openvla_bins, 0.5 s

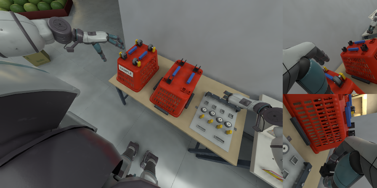R 625 33 656, 46 -10 88, -75 -57 33, 28, tips 21 34 153, 29 82 155, 6 83 154. L -179 -260 595, 40 32 86, -85 49 21, 119, tips 21 14 152, 30 -130 154, 6 -130 154. Base. Camera 809, 0 -49 -87

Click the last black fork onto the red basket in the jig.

48 93 94 130 127 122 28 128 125 130 128 130 128 128 129 128 128 128 128 128 128 128 255 128 128 128 128 128 128 128 128 128 128 128 128
